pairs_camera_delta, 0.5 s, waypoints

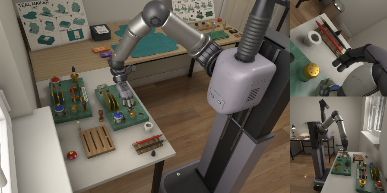R -80 39 1099, -6 76 65, 44 60 -66, 39, tips 13 14 104, 20 65 105, 5 65 105, -8 34 54. Base. Camera 854, 6 -76 -65

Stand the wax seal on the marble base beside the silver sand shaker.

position x=-109 y=-7 z=-15 rotation rx=-0.9 ry=+13.7 rz=+12.0 grip=-10 thumb thumb_x=+0 thumb_y=+8 thumb_z=-1 index index_x=+0 index_y=-4 index_z=+0 middle middle_x=+0 middle_y=-4 middle_z=-1 | base forward=+0 left=+0 turn_left=+0.0
